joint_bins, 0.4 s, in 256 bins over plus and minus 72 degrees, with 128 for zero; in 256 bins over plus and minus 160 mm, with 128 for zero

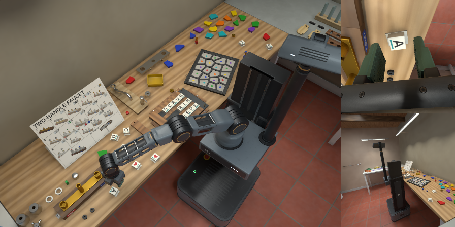R joints 27 63 44 0 73 139, 618 -288 87, 0 0 -100, -23 97 0, 45. Torso joints 516. Base. Camera 860 267 1419, -44 -37 -82, -63 78 -1

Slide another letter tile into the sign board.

128 128 129 128 128 128 122 128 158 128 131
